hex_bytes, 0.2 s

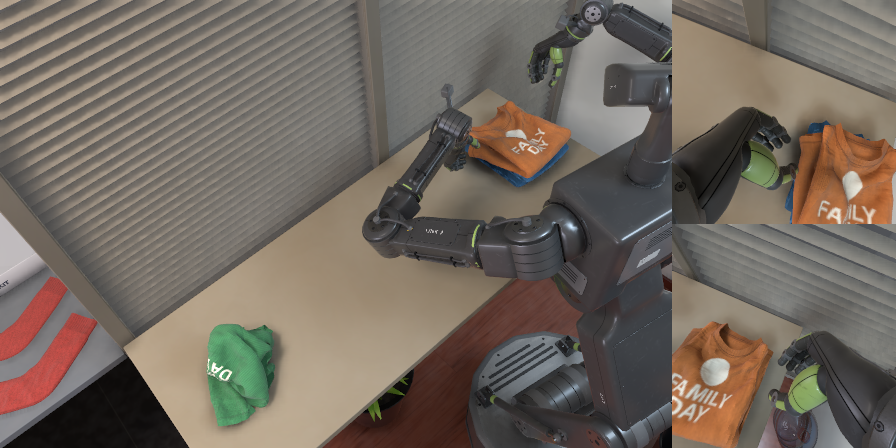R 423 1135 1294, -11 90 -42, -63 27 73, 37, tips 15 21 124, 21 72 125, 4 73 125, -13 74 121, -27 75 109. L 206 1188 1119, 68 65 35, 73 -65 -21, 31, tips 15 -24 124, 22 -69 126, 4 -70 125, -13 -70 122, -27 -72 109. Base. Camera 1290, -9 79 60, 99 12 0

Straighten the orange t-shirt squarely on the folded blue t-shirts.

8008008008008008009D08008008008008008008008008008008008008008008007E37A78587CD89B68AAEE800800800800800800800800800800800800800800800800800800
